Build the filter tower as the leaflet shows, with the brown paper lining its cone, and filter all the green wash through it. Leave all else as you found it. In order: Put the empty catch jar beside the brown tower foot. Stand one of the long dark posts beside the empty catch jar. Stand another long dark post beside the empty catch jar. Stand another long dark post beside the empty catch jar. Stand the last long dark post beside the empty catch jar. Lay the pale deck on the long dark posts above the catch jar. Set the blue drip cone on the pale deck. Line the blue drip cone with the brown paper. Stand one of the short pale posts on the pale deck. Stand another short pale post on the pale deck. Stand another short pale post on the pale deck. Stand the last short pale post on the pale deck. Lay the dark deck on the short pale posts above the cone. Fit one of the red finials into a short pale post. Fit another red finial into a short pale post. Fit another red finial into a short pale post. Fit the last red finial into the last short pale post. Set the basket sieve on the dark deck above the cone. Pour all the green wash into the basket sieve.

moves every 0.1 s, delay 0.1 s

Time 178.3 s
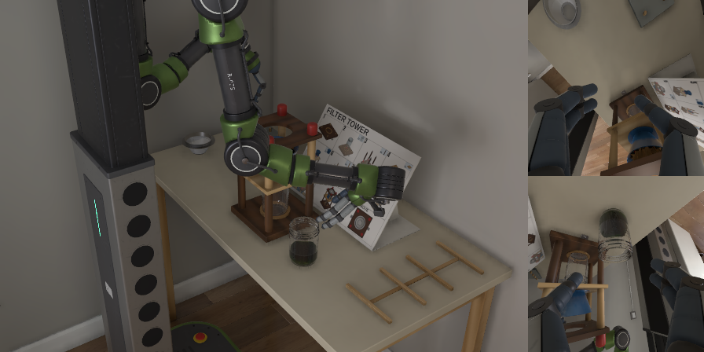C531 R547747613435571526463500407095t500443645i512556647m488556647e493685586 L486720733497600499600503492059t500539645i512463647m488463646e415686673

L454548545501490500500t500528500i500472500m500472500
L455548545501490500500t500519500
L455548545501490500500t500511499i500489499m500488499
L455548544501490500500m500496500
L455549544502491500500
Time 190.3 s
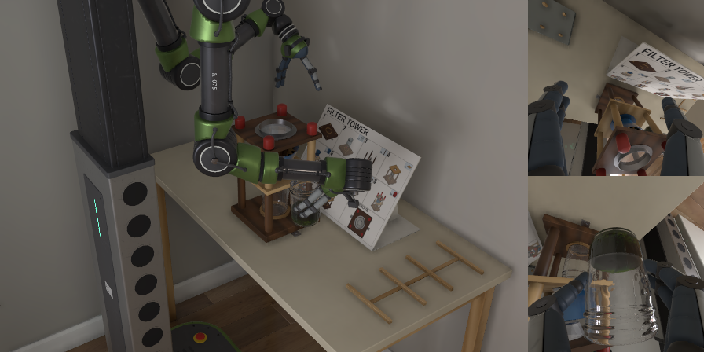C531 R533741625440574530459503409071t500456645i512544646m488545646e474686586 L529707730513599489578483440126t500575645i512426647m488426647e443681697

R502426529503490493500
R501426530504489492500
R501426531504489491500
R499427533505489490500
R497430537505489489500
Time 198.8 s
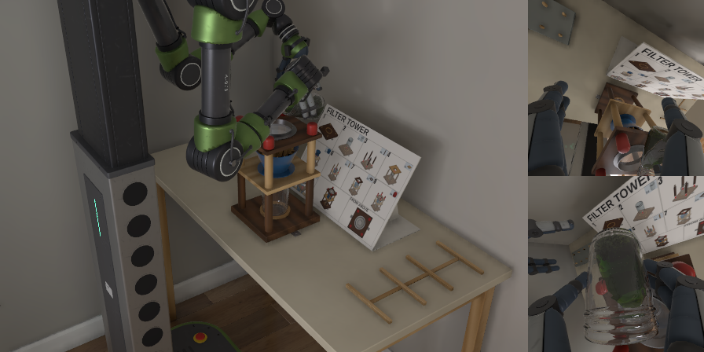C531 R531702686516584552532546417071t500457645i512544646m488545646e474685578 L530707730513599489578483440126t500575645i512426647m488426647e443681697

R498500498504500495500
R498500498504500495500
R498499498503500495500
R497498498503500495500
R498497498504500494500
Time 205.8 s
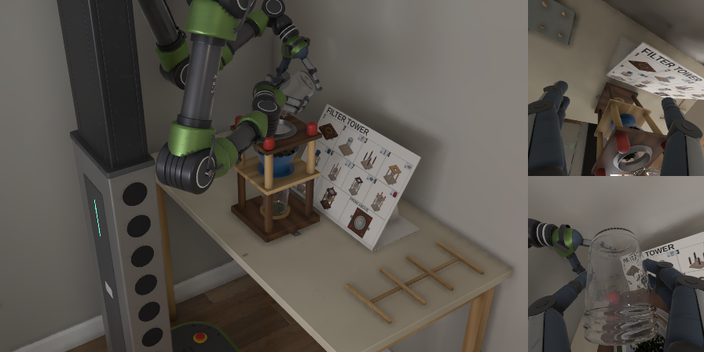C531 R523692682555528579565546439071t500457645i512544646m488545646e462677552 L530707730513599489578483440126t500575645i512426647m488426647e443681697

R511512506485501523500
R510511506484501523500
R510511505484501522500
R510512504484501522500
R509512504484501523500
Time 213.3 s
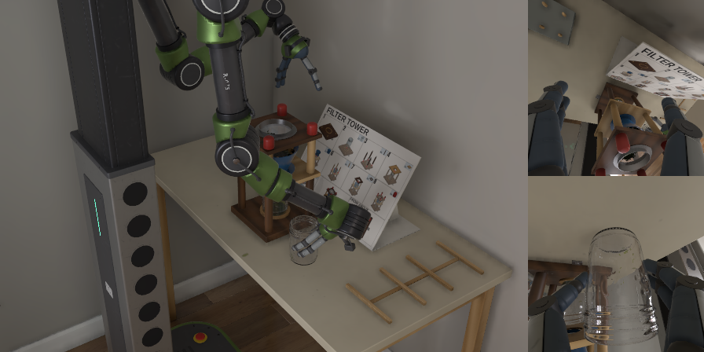C531 R532777619440573533452500412071t500456645i512544646m488545646e487686587 L530707730513599489578483440126t500575645i512426647m488426647e443681697

Rt500498500i500502500m500502500
Rt500497500i500503500m500503500
Rt500497500i500504500m500504500
R500499499t500490500i500508500m500508500
R504493497t500492501i500506500m500505500
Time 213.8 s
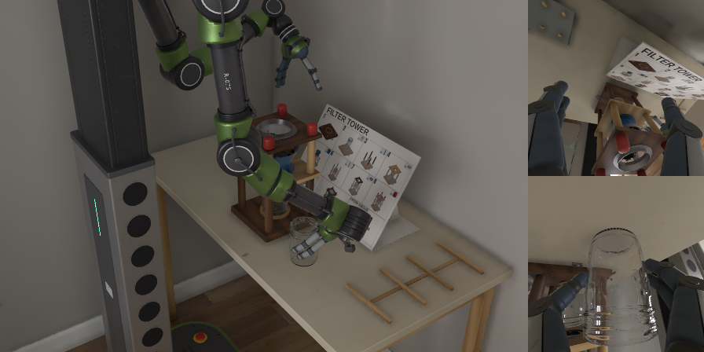C531 R532778620440573533452500412078t500452645i512548647m488548647e488686587 L530707730513599489578483440126t500575645i512426647m488426647e443681697

R510486494t500495501
R515479491
R519475489
R521473487
R522470487
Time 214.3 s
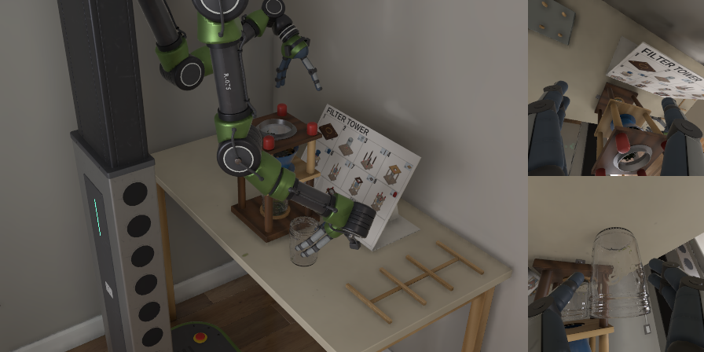C531 R536773617440573533452500412091t500445646i512553647m488553647e488686586 L530707730513599489578483440126t500575645i512426647m488426647e443681697

R523463487
R522455488
R518445490
R513438492
R508438494
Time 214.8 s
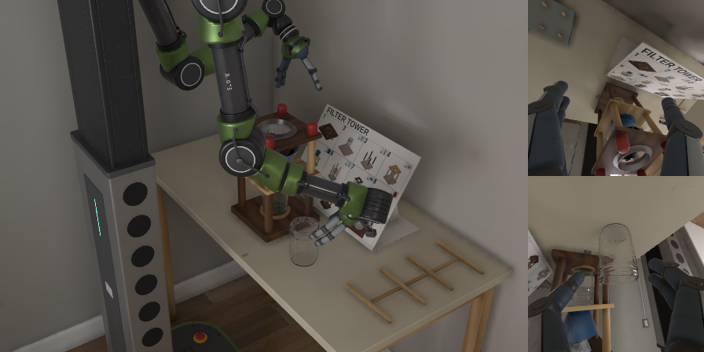C531 R545757613440573533452500412091t500445646i512553647m488553647e489686586 L530707730513599489578483440126t500575645i512426647m488426647e443681697

R506443496
R504455497
R503466498
R501479498
R500489499500500500500
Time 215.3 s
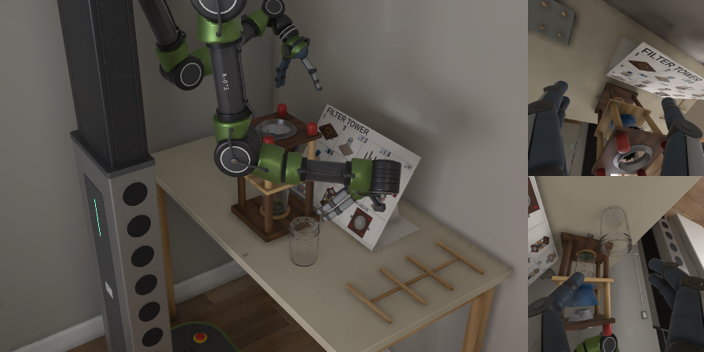C531 R548739611440573533452500412091t500445646i512553647m488553647e487686586 L530707730513599489578483440126t500575645i512426647m488426647e443681697

hold
hold
hold
hold
hold
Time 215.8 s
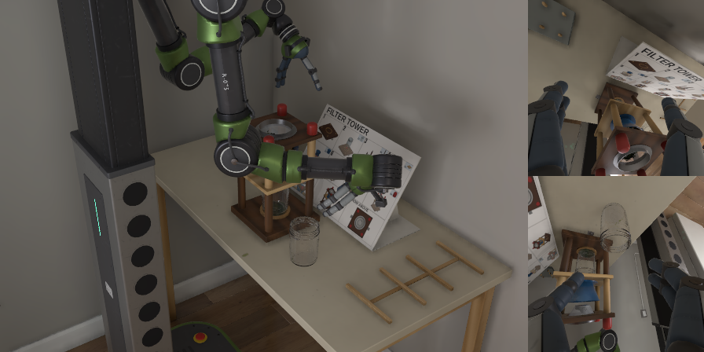C531 R548736611440573533452500412091t500445646i512553647m488553647e487686586 L530707730513599489578483440126t500575645i512426647m488426647e443681697

hold
hold
hold
hold
hold
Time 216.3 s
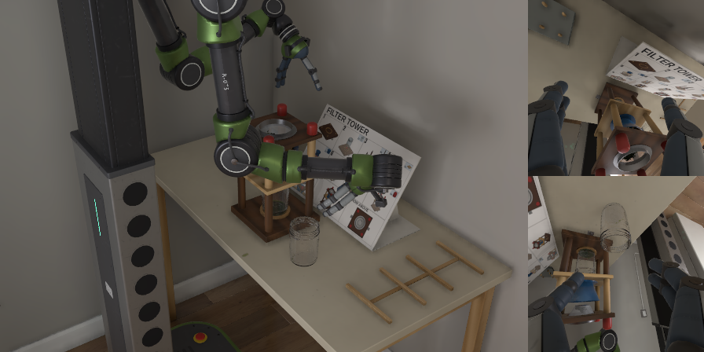C531 R548736611440573533452500412091t500445646i512553647m488553647e487686586 L530707730513599489578483440126t500575645i512426647m488426647e443681697

hold
hold
hold
hold
hold
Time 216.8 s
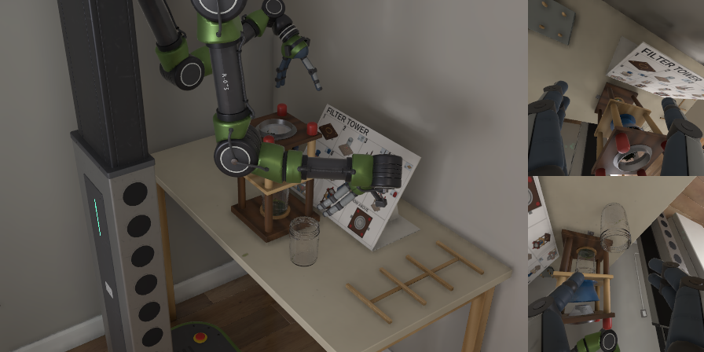C531 R548736611440573533452500412091t500445646i512553647m488553647e487686586 L530707730513599489578483440126t500575645i512426647m488426647e443681697

hold
hold
hold
hold
hold
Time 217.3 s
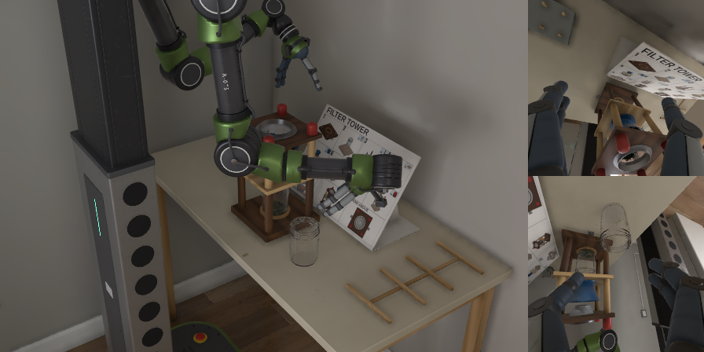C531 R548736611440573533452500412091t500445646i512553647m488553647e487686586 L530707730513599489578483440126t500575645i512426647m488426647e443681697

hold
hold
hold
hold
hold
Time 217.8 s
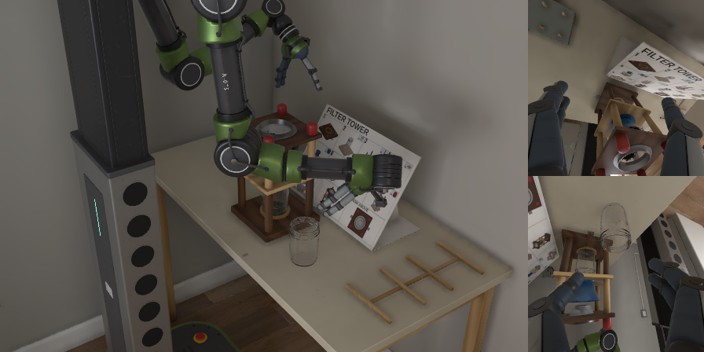C531 R548736611440573533452500412091t500445646i512553647m488553647e487686586 L530707730513599489578483440126t500575645i512426647m488426647e443681697

hold
hold
hold
hold
hold
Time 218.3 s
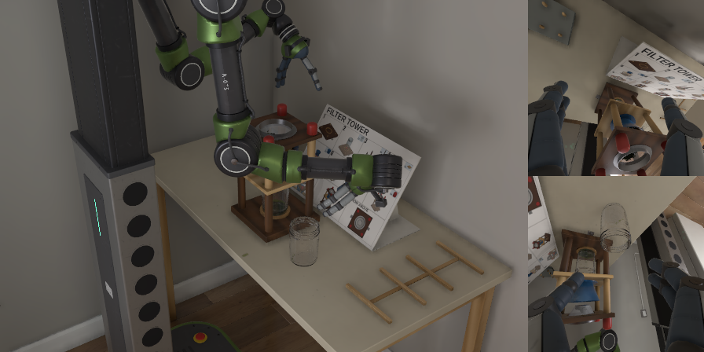C531 R548736611440573533452500412091t500445646i512553647m488553647e487686586 L530707730513599489578483440126t500575645i512426647m488426647e443681697

hold
hold
hold
hold
hold
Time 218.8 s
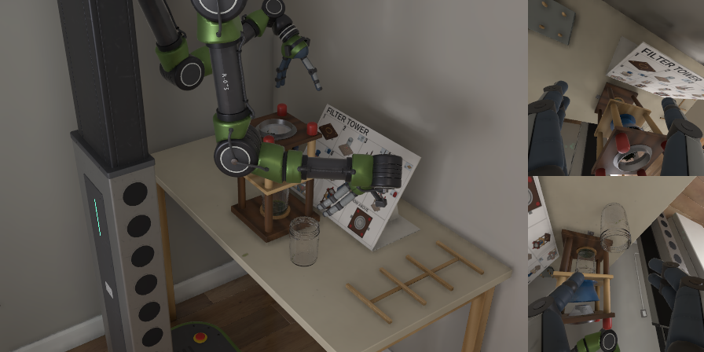C531 R548736611440573533452500412091t500445646i512553647m488553647e487686586 L530707730513599489578483440126t500575645i512426647m488426647e443681697

hold
hold
hold
hold
hold
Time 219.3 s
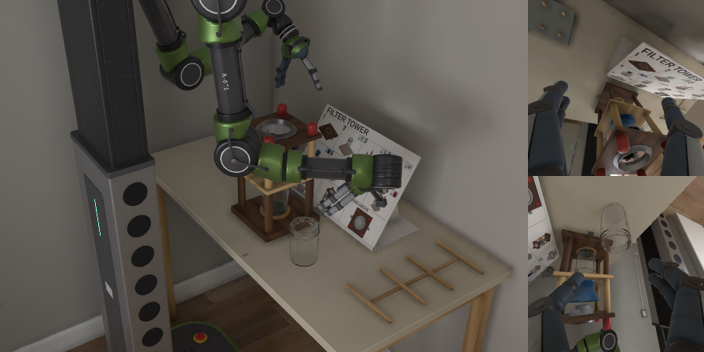C531 R548736611440573533452500412091t500445646i512553647m488553647e487686586 L530707730513599489578483440126t500575645i512426647m488426647e443681697

hold
hold
hold
hold
hold
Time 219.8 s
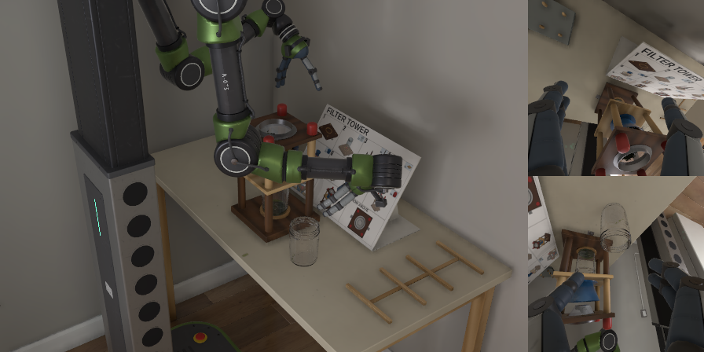C531 R548736611440573533452500412091t500445646i512553647m488553647e487686586 L530707730513599489578483440126t500575645i512426647m488426647e443681697

hold
hold
hold
hold
hold
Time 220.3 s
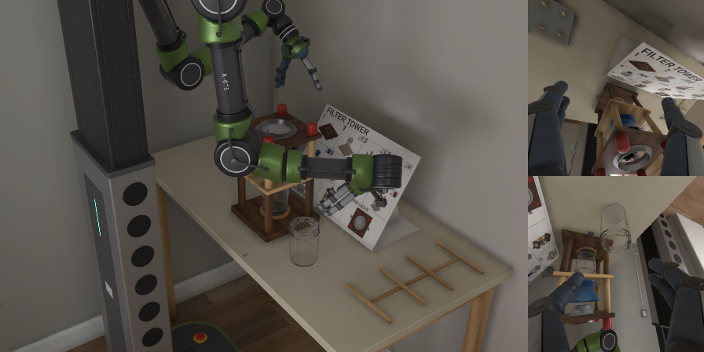C531 R548736611440573533452500412091t500445646i512553647m488553647e487686586 L530707730513599489578483440126t500575645i512426647m488426647e443681697

hold
hold
hold
hold
hold
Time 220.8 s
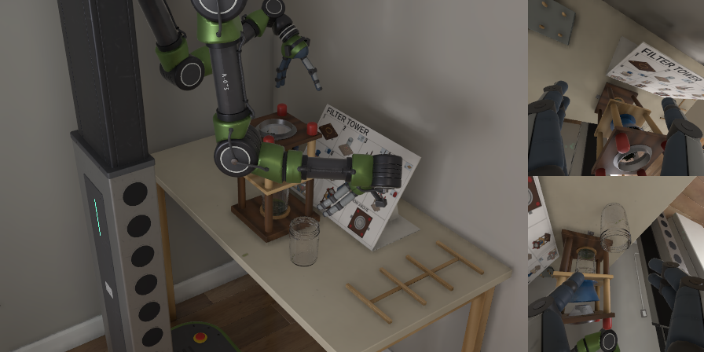C531 R548736611440573533452500412091t500445646i512553647m488553647e487686586 L530707730513599489578483440126t500575645i512426647m488426647e443681697

hold
hold
hold
hold
hold
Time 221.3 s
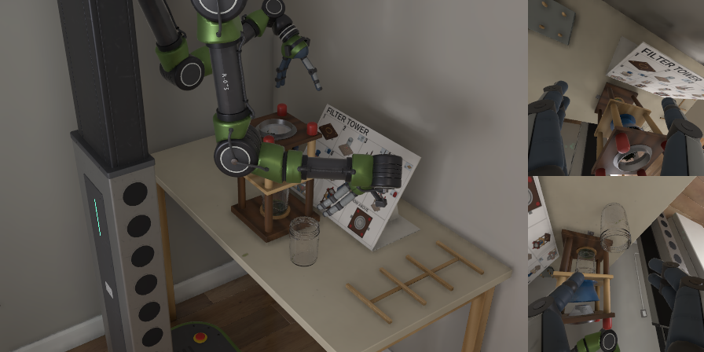C531 R548736611440573533452500412091t500445646i512553647m488553647e487686586 L530707730513599489578483440126t500575645i512426647m488426647e443681697

hold
hold
hold
hold
hold
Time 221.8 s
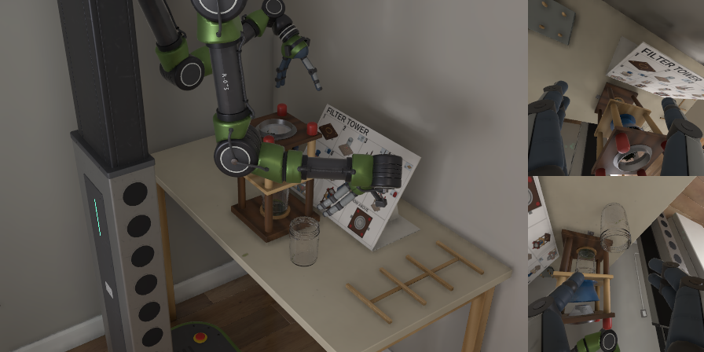C531 R548736611440573533452500412091t500445646i512553647m488553647e487686586 L530707730513599489578483440126t500575645i512426647m488426647e443681697

hold
hold
hold
hold
hold
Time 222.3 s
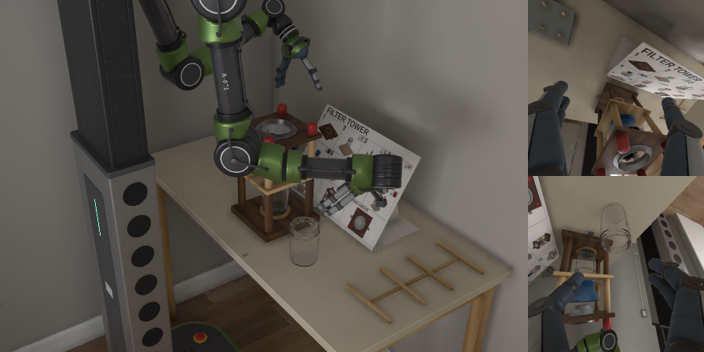C531 R548736611440573533452500412091t500445646i512553647m488553647e487686586 L530707730513599489578483440126t500575645i512426647m488426647e443681697

hold
hold
hold
hold
hold
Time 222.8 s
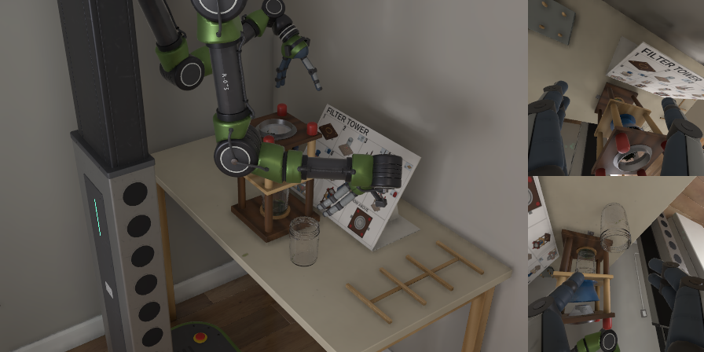C531 R548736611440573533452500412091t500445646i512553647m488553647e487686586 L530707730513599489578483440126t500575645i512426647m488426647e443681697

hold
hold
hold
hold
hold
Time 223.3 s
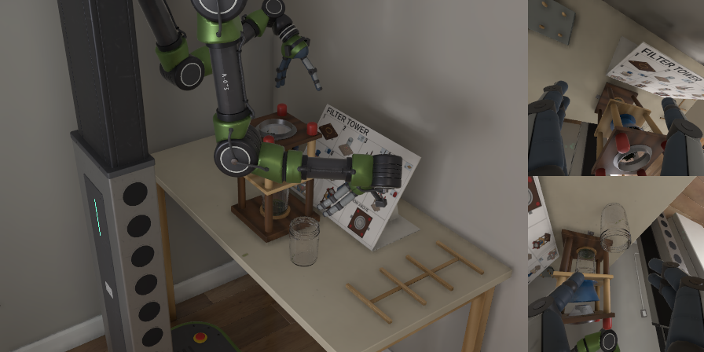C531 R548736611440573533452500412091t500445646i512553647m488553647e487686586 L530707730513599489578483440126t500575645i512426647m488426647e443681697

hold
hold
hold
hold
hold
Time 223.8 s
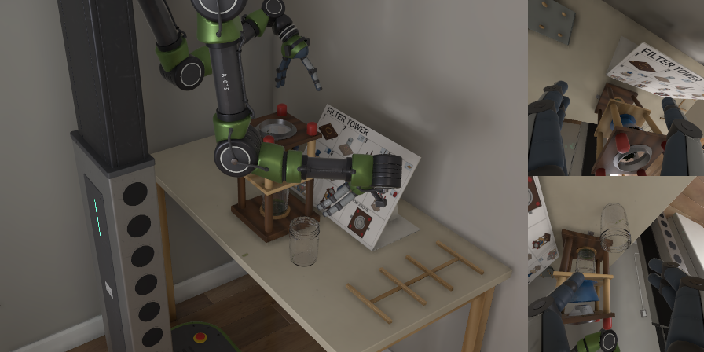C531 R548736611440573533452500412091t500445646i512553647m488553647e487686586 L530707730513599489578483440126t500575645i512426647m488426647e443681697

hold
hold
hold
hold
hold
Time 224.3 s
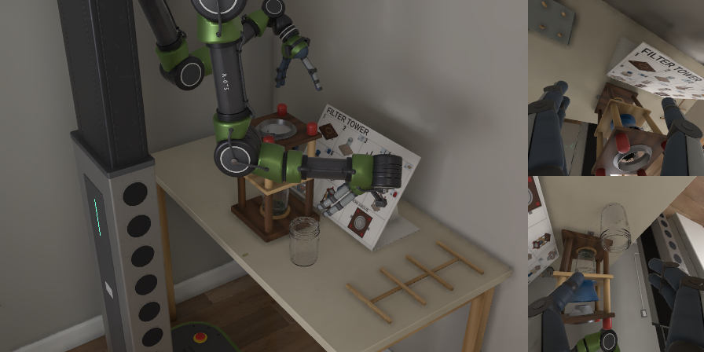C531 R548736611440573533452500412091t500445646i512553647m488553647e487686586 L530707730513599489578483440126t500575645i512426647m488426647e443681697

hold
hold
hold
hold
hold
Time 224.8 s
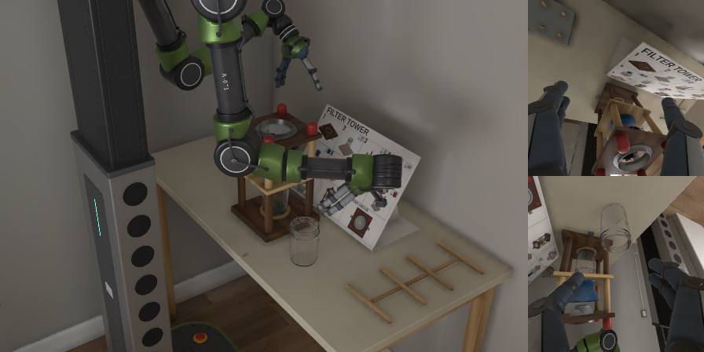C531 R548736611440573533452500412091t500445646i512553647m488553647e487686586 L530707730513599489578483440126t500575645i512426647m488426647e443681697

hold
hold
hold
hold
hold
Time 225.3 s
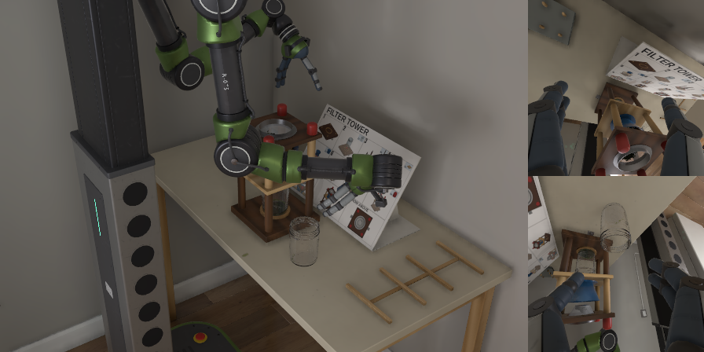C531 R548736611440573533452500412091t500445646i512553647m488553647e487686586 L530707730513599489578483440126t500575645i512426647m488426647e443681697

hold
hold
hold
hold
hold
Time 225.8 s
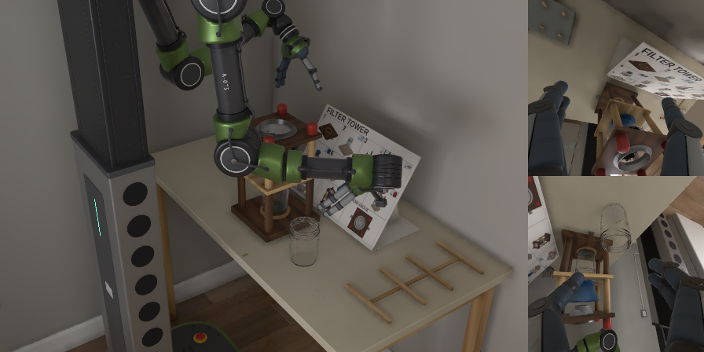C531 R548736611440573533452500412091t500445646i512553647m488553647e487686586 L530707730513599489578483440126t500575645i512426647m488426647e443681697

hold
hold
hold
hold
hold
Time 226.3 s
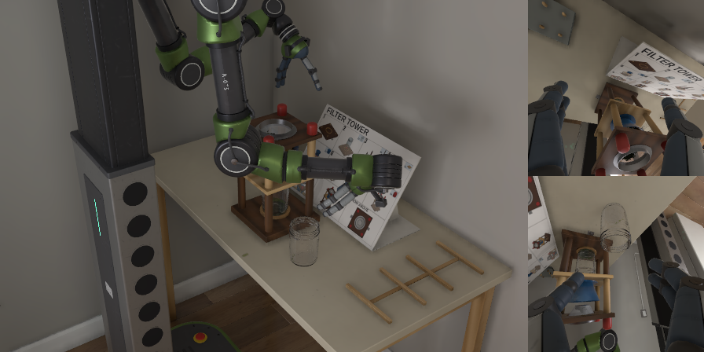C531 R548736611440573533452500412091t500445646i512553647m488553647e487686586 L530707730513599489578483440126t500575645i512426647m488426647e443681697

hold
hold
hold
hold
hold
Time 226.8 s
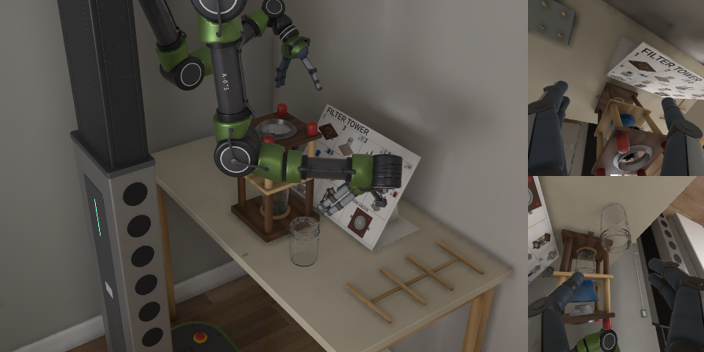C531 R548736611440573533452500412091t500445646i512553647m488553647e487686586 L530707730513599489578483440126t500575645i512426647m488426647e443681697

hold
hold
hold
hold
hold
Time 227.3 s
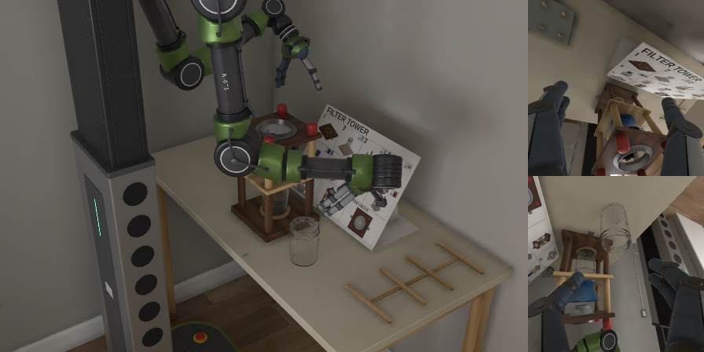C531 R548736611440573533452500412091t500445646i512553647m488553647e487686586 L530707730513599489578483440126t500575645i512426647m488426647e443681697

hold
hold
hold
hold
hold
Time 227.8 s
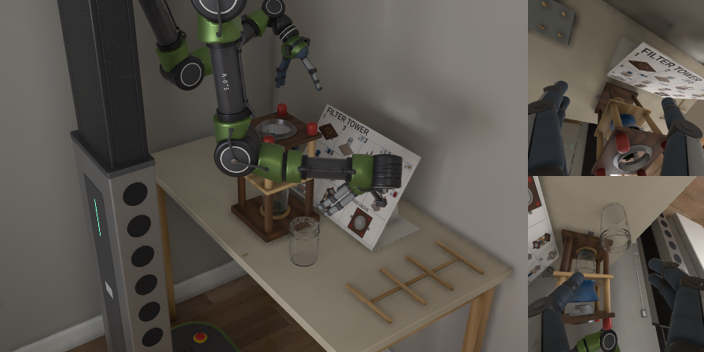C531 R548736611440573533452500412091t500445646i512553647m488553647e487686586 L530707730513599489578483440126t500575645i512426647m488426647e443681697

hold
hold
hold
hold
hold
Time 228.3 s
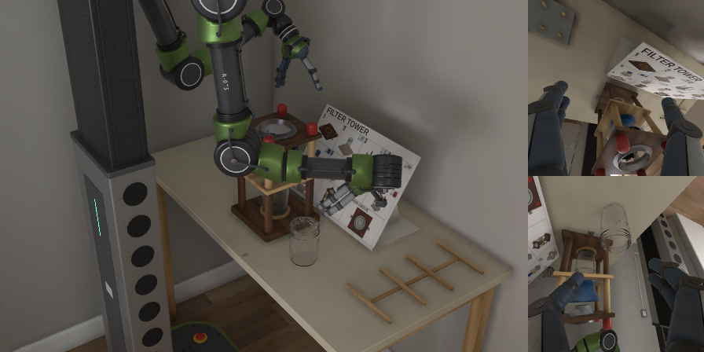C531 R548736611440573533452500412091t500445646i512553647m488553647e487686586 L530707730513599489578483440126t500575645i512426647m488426647e443681697

hold
hold
hold
hold
hold
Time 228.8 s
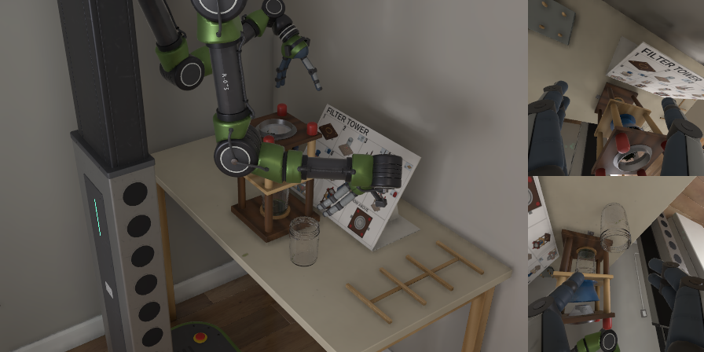C531 R548736611440573533452500412091t500445646i512553647m488553647e487686586 L530707730513599489578483440126t500575645i512426647m488426647e443681697

hold
hold
hold
hold
hold
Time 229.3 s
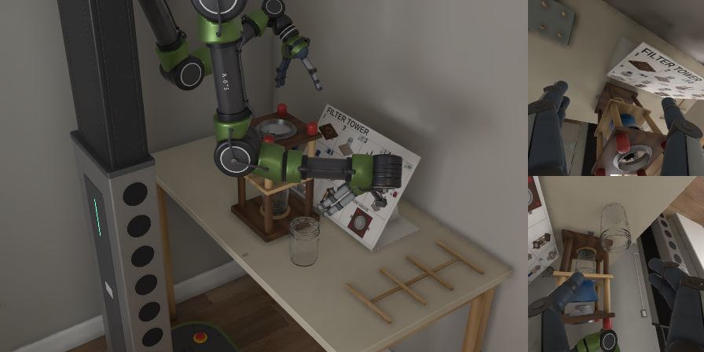C531 R548736611440573533452500412091t500445646i512553647m488553647e487686586 L530707730513599489578483440126t500575645i512426647m488426647e443681697

hold
hold
hold
hold
hold
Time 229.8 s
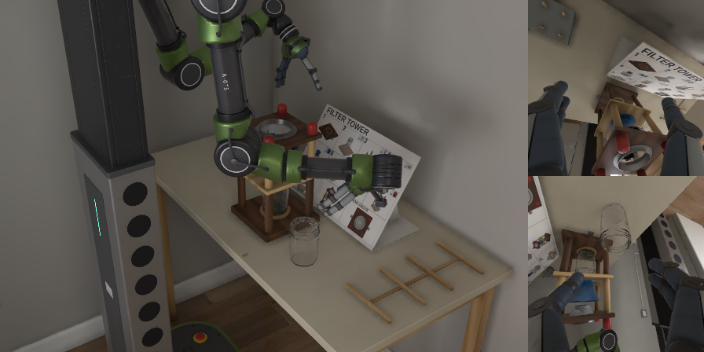C531 R548736611440573533452500412091t500445646i512553647m488553647e487686586 L530707730513599489578483440126t500575645i512426647m488426647e443681697

hold
hold
hold
hold
hold
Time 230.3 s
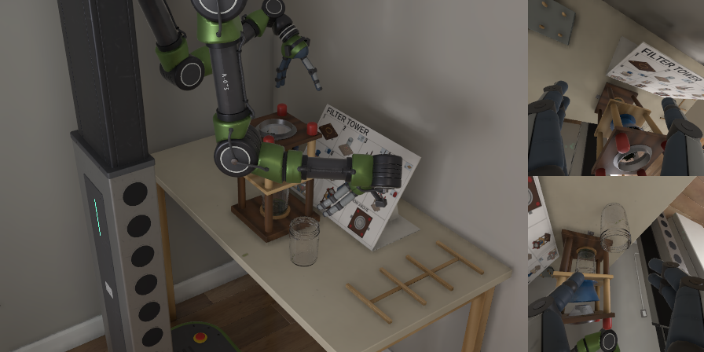C531 R548736611440573533452500412091t500445646i512553647m488553647e487686586 L530707730513599489578483440126t500575645i512426647m488426647e443681697

hold
hold
hold
hold
hold
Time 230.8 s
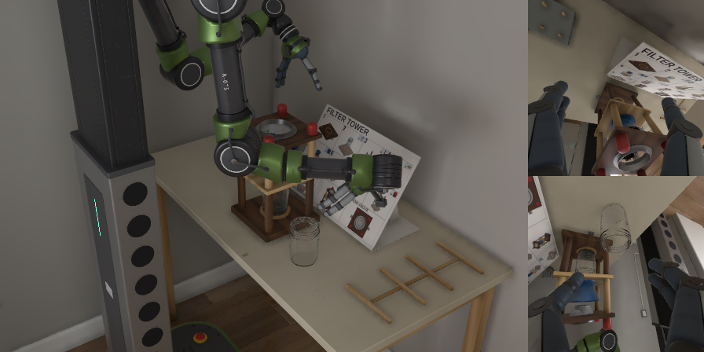C531 R548736611440573533452500412091t500445646i512553647m488553647e487686586 L530707730513599489578483440126t500575645i512426647m488426647e443681697

hold
hold
hold
hold
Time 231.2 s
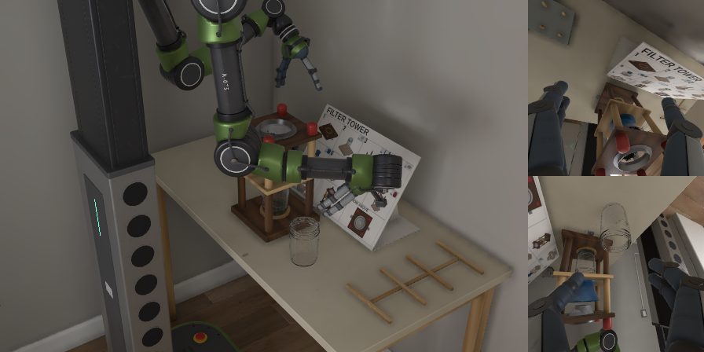C531 R548736611440573533452500412091t500445646i512553647m488553647e487686586 L530707730513599489578483440126t500575645i512426647m488426647e443681697

hold
hold
hold
hold
hold
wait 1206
done
